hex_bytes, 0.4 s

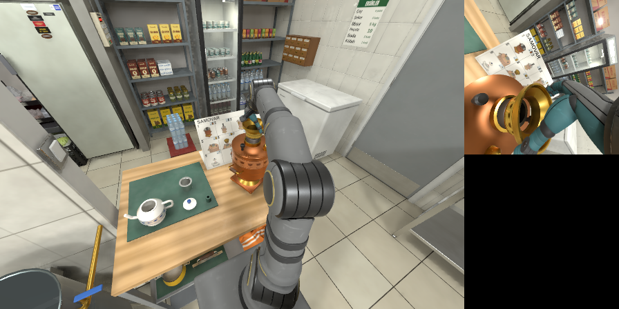R 92 342 581, 31 94 13, -37 0 93, 81, tips 13 -21 98, 18 93 102, 4 92 105. Base. Camera 1559, 0 66 75, 100 0 0

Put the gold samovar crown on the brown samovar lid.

83B8058B380B8237FD000800800800800800800800800800800800800
